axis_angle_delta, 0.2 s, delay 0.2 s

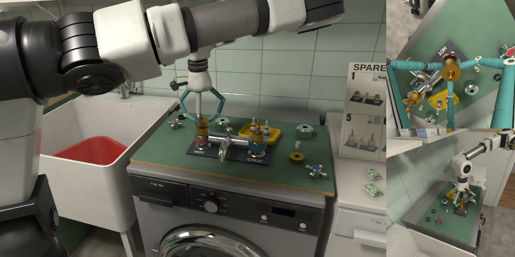R 313 -473 939, 0 -1 -100, 93 -36 0, 38, tips 0 -24 167, 22 14 167, -23 13 167. Base. Camera -461 -253 1383, 85 -21 -48, -27 -96 -6

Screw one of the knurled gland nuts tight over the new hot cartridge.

position: 0.0 0.0 -1.2; rotation: 0.01 -0.02 -1.00 29.4; gripper: 2.3; thumb: 0.0 0.3 -0.1; index: -0.7 -0.3 -0.3; middle: 0.7 -0.4 -0.4
base: 0.0 0.0 0.0
